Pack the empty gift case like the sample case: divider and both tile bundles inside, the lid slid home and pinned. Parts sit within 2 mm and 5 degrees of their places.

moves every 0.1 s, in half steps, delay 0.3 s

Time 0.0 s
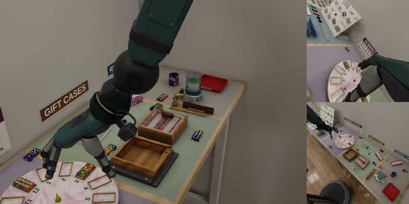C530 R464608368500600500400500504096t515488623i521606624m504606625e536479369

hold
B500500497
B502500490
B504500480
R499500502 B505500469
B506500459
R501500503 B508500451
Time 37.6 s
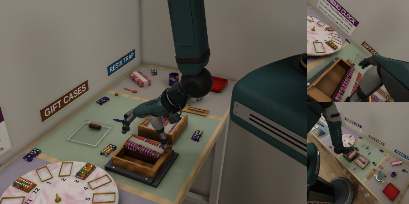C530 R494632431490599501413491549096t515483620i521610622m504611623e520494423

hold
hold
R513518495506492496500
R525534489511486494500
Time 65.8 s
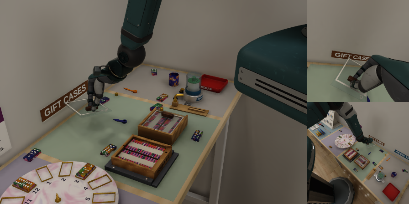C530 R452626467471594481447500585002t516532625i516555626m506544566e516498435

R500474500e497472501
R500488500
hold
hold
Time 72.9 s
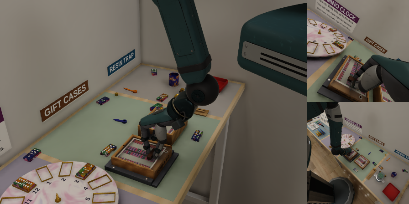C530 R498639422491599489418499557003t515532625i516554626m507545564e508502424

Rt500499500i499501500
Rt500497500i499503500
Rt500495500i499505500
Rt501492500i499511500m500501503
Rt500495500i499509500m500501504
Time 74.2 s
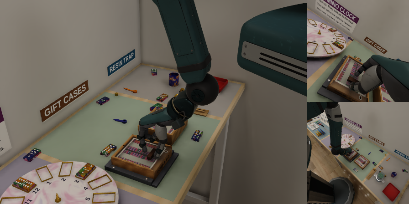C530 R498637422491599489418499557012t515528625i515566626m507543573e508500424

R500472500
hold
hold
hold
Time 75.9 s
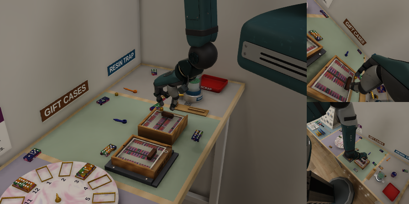C530 R512631476508598518420496560012t515528625i515566626m507543574e533491454

R522524572509496489500
R512516541
R505506513
hold
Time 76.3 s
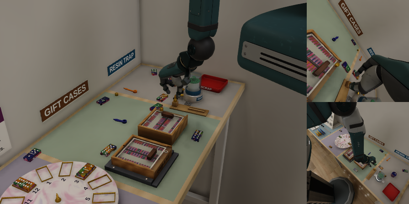C530 R518633497518595527418499557012t515528625i515566626m507543574e541496461

hold
R501518503
R501534503
R500536500
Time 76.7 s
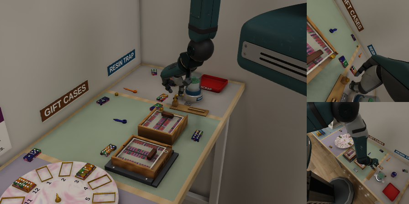C530 R519635500519594528418500557012t515528625i515566626m507543574e541497461

R500526500
R500514500
hold
hold
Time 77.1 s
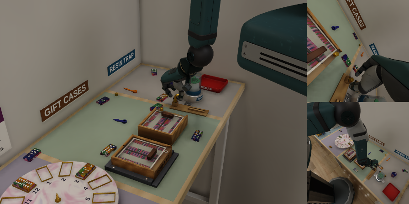C530 R519640501519594528418500557012t515528625i515566626m507543574e541502462

Rt500507500i500494500
hold
Rt500507500i501493500
Rt500507499i501493499
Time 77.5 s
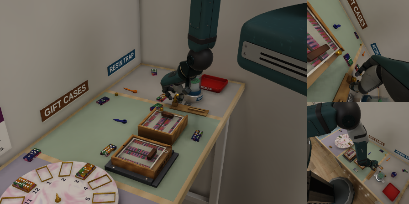C530 R519642501519594528418500557011t515529625i515565626m507543574e541504462

Rt500506500i501494500
Rt500504499i500497499
Rt501508497i501492497m500500499
Rt501513495i502487495m500500497
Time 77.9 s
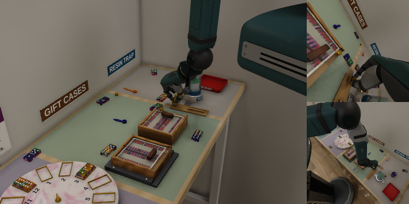C530 R519642501519594528418500557001t515535625i516559626m507543574e541504462

Rt501514495i502486495
Rt501514495m500500497
Rm500500497
Rm500500497
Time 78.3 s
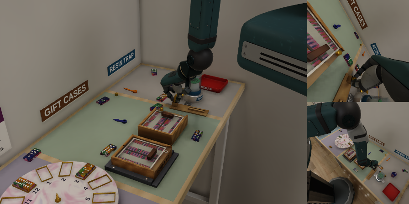C530 R519642501519594528418500557000t515536625i516558626m507544571e541504462

hold
R500498500m500500497
R500484500
R501466498
R499448487500498500500m500500497
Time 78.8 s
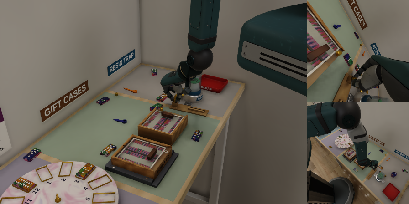C530 R519642501519594528418500557000t515537624i516558626m507544568e541504462

R496440470500494500500
R490458434500490500500
R485482401500484500500m500501498
R484496385500480500500
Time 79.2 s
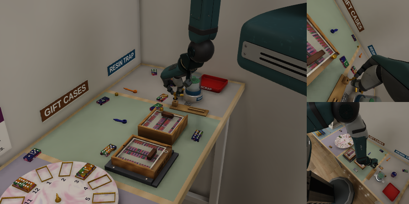C530 R519632497519594529417500555000t515537624i516558626m507544564e541494460

R481500382500478500500
R482502380500476500500
R482502380500474500500
R481500382498472499500
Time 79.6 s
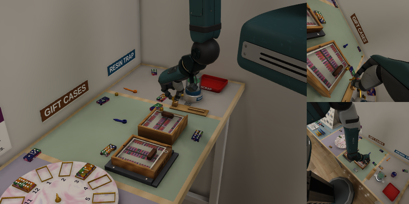C530 R516629477515594531411499545000t515537624i516558626m507545563e535491455

R482500380498470499500
R482502380500468500500
R483504382499468502500
R485516401499472502500
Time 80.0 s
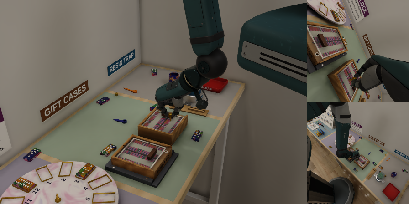C530 R512629449508594534403500523000t515537624i516558626m507545562e520493441

R489528423498476499500
R492522455498486499500
hold
hold
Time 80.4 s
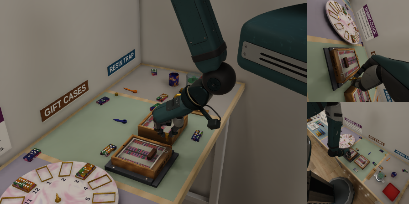C530 R509633428501594535400500502000t515537624i516558626m507545562e509499426

hold
R500504500
R499510502
R499510502
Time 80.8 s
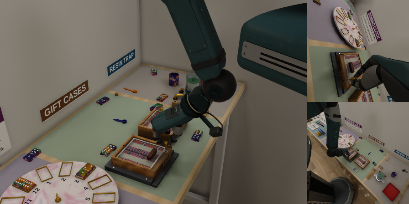C530 R508634426500594534400500500000t515537624i516558626m507545562e508501425

R500508500
R500506500
R500506500
R500504500
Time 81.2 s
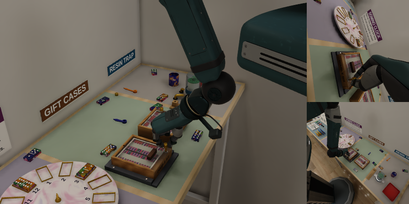C530 R508636426500594534400500500000t515537624i516558626m507545562e508503425

R500502500
hold
hold
R500506500
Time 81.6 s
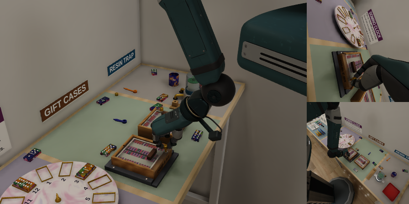C530 R508637426500594534400500500000t515537624i516558626m507545562e508504425

R502510501
R502512501
R501510498t502510497i502489496
R501506498t501503499i501496499
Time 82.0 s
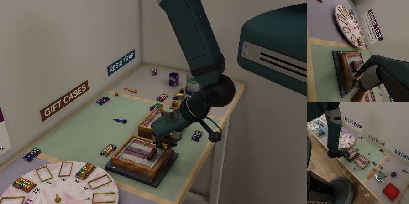C530 R508638426500594534400500500000t515537624i516558626m507545562e508505425

Rt500499500i500501500
Rt500497500i500504500
Rt500496500i500506500
Rt500496499i499506500m500499505
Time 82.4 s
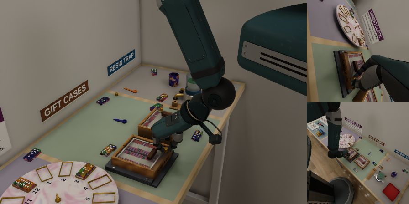C530 R508639426500594534400499500001t515535625i516558626m507545562e508506425

Rt500497500i499506501
Rt500499500i499506501m499499508
R499500502
R499484502m500501504
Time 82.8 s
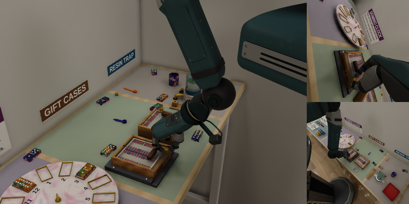C530 R509639425500594534400500500007t515530624i515561625m507544566e508506425

R497466501t500494500i499511500m500500502
R500452500t500489500i500513500m500500502
R502442501i500508500m500500502
R502436501i500502500m500500502
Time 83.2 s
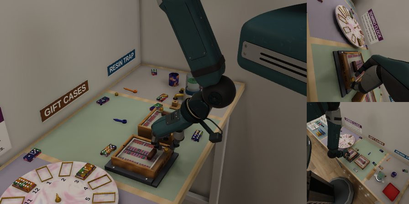C530 R508635426500594534400500500012t515529624i515568626m507544572e508502425

R500438500
R500460500
hold
hold
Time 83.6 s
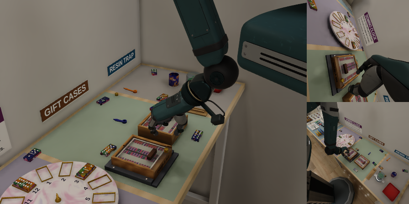C530 R508622425500594534400500500025t515520624i515575625m506543574e510488423

hold
hold
hold
hold
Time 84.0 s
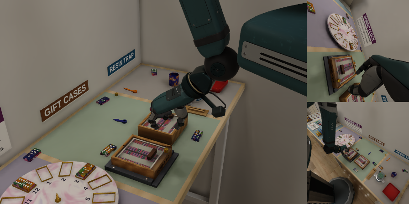C530 R509621426500594534400500500025t515520624i515575625m506543574e511486423

hold
hold
hold
hold
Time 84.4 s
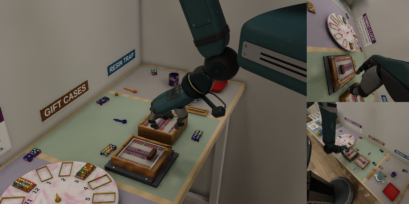C530 R509621426500594534400500500025t515520624i515575625m506543574e511486423

hold
hold
hold
hold
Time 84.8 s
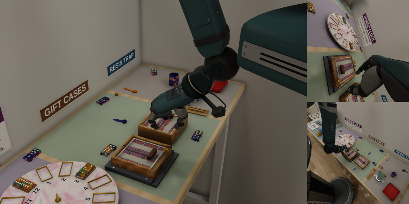C530 R509621426500594534400500500025t515520624i515575625m506543574e511486423

done
